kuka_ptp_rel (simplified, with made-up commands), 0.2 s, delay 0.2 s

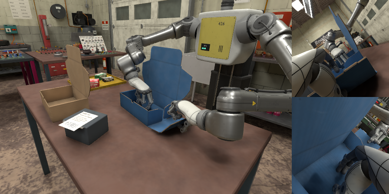R joints 63 39 -69 97 99 -58 -48, 577 -22 17, 0 1 -100, -30 95 1, 31, tips 15 27 132, 25 72 134, 7 77 134, -11 44 70. L joints 27 51 -25 89 130 -67 -78, 576 214 49, 3 -63 -77, -3 77 -63, 28, tips 15 -19 122, 17 -81 124, 7 -47 81, -11 -43 71. Torso joints 702. Base. Camera 989 640 383, -50 -78 -38, -84 54 1

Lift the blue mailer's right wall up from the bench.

R: GRIP(38.3)
L: PTP_REL {A1 3.50, A2 2.77, A3 -3.65, A4 5.06, A5 -3.08, A6 3.60, A7 6.58}
L: GRIP(27.7)
